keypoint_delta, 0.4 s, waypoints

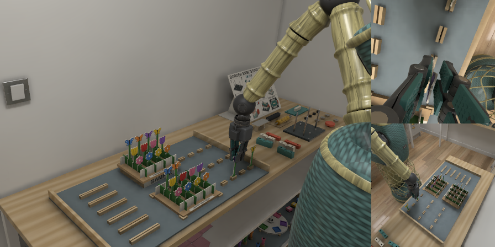R 250 713 1236, 0 100 0, 71 0 -70, 14. Base. Camera 833, 2 42 91, 100 -5 0

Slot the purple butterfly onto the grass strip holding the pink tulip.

R501503499509501491489501511 B500500500
